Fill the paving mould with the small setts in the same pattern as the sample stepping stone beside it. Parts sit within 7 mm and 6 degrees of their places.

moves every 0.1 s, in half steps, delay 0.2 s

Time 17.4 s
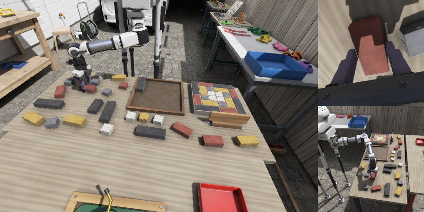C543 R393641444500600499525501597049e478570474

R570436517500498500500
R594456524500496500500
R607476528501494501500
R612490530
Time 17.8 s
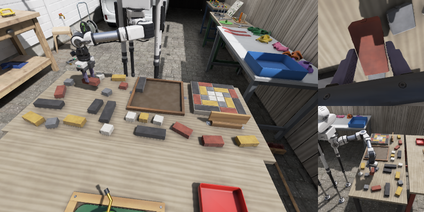C543 R403629446500600499524501597049e486563477

R614496532501496499500
R614498532501494499500
R612498530
R614498529500496500500
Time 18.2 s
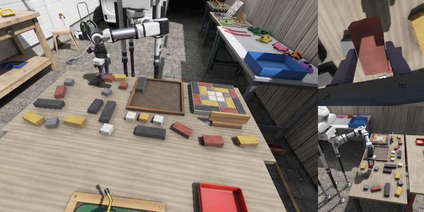C543 R425627452500600499521501598049e507560486

R614498529500496500500
R615498530500494500500
R612498530
R612498530501496499500
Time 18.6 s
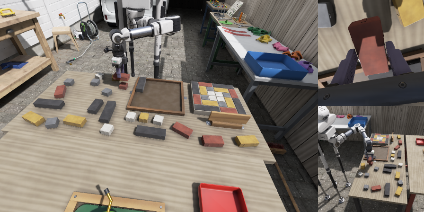C543 R449627458500600500518501598049e526559501

R612500530501496499500
R612500530500494500500
R614500529500494500500
R611504529500496500500
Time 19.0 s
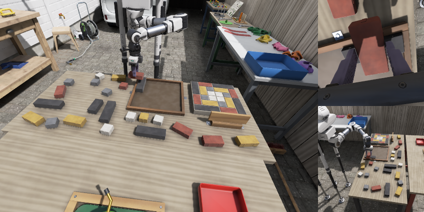C543 R472627464500600500515500599049e540559520

R604514528500496500500
R581522522
R551526513
R523520505501498499500
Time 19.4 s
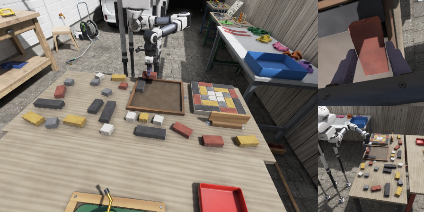C543 R494629470499600500512500599049e548561540

R507510501
hold
R500498500
hold
